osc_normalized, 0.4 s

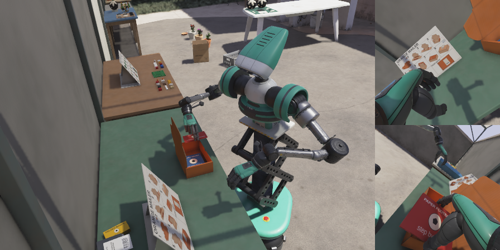R 359 -229 131, 8 23 -97, 44 87 24, 95, tips 15 -10 124, 24 101 126, 6 100 125, -10 43 56, -22 42 51. L 493 260 163, 19 -11 -97, -86 45 -22, 47, tips 15 -16 125, 21 -78 126, 4 -78 126, -13 -78 121, -28 -80 109. Base. Camera 1219 963 1122, -48 -70 -53, -79 60 -8

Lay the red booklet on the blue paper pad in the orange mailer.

[0.318, 0.336, -0.098, -0.262, 0.076, 0.137, -0.68, 0.000, 0.000, 0.000, 0.000, 0.000, 0.000, 0.000, 0.000, 0.000, 0.000, 0.000, 0.000, 0.000, 0.000, 0.000, 0.000, 0.000, 0.000, 0.000, 0.000, 0.000, 0.03, 0.000, 0.000, 0.000, 0.000, 0.000, 0.000, 0.000, 0.000, 0.000, 0.000, 0.000, 0.000, 0.000, 0.000, 0.000, 0.000, 0.000, 0.000]
